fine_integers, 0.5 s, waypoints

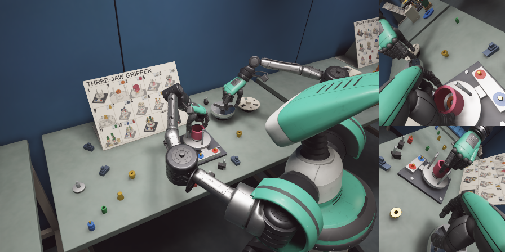R 519 -280 113, -1 0 -100, 38 92 0, 21, tips 15 22 124, 15 71 125, 6 43 74, -10 40 66, -21 39 59. L 550 -68 97, -1 1 -100, 38 93 0, 34, tips 15 -13 124, 15 -79 125, 6 -45 63, -10 -43 56, -22 -42 51. Base. Camera -3 677 840, 49 -61 -62, -77 -64 2
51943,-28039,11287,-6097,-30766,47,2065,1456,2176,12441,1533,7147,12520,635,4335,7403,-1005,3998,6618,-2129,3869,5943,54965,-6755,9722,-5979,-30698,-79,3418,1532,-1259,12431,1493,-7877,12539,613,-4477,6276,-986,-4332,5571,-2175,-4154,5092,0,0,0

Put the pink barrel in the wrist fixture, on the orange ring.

51931,-28014,11307,-6096,-30769,50,2083,1468,2157,12442,1527,7123,12515,632,4346,7426,-1007,3989,6607,-2081,3878,5925,54950,-6797,9001,-5957,-30717,-62,1879,1629,-2825,12242,1657,-6295,12259,615,-4484,6276,-998,-4359,5550,-2105,-4071,5155,0,-5,0
